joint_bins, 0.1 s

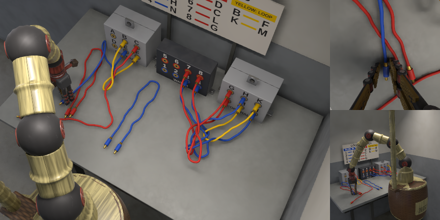R joints -43 31 28 91 0 29 -125, 450 387 20, 0 0 -100, -22 -97 0, 26. Torso joints 262. Base. Camera -112 -385 1450, 44 23 -87, 50 -86 2

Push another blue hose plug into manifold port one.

128 128 128 128 128 128 127 31 128 128 128 128
